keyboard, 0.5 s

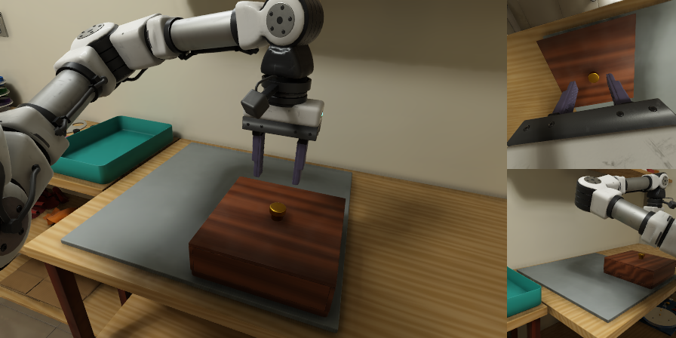R 50 237 428, 0 100 0, -95 0 31, 54. Base. Camera 1302, 2 48 88, 100 -5 0

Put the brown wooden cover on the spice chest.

> a7 r9 s22
